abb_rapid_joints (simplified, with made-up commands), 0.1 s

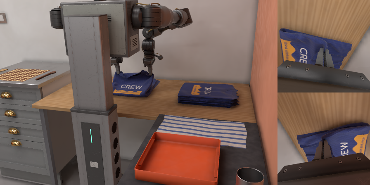R joints 86 19 -113 111 -67 -25 91, 481 -133 127, 23 3 -97, -97 3 -23, 4. L joints 87 15 -113 109 -67 -24 94, 479 105 127, 23 -3 -97, 97 3 23, 5. Torso joints 845. Base. Camera -1283 -642 628, 89 30 -33, 31 -95 -4
T_ROB_R: MoveAbsJ [86.3,19.2,-112.6,110.8,-67.1,-25.0,90.9], v10, fine, tool0;
T_ROB_R: g_MoveTo 3.6;
T_ROB_L: MoveAbsJ [86.5,14.6,-112.8,108.7,-67.4,-23.8,93.9], v10, fine, tool0;
T_ROB_L: g_MoveTo 4.9;
Set_torso [844.7];
Set_base [0.0,0.0,0.0];

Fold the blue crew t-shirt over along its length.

T_ROB_R: MoveAbsJ [86.0,19.3,-111.5,106.9,-66.9,-23.1,92.7], v200, fine, tool0;
T_ROB_R: g_MoveTo 0.0;
T_ROB_L: MoveAbsJ [86.2,14.8,-111.8,105.0,-67.2,-22.4,95.8], v150, fine, tool0;
T_ROB_L: g_MoveTo 6.9;
Set_base [-0.1,0.0,0.0];
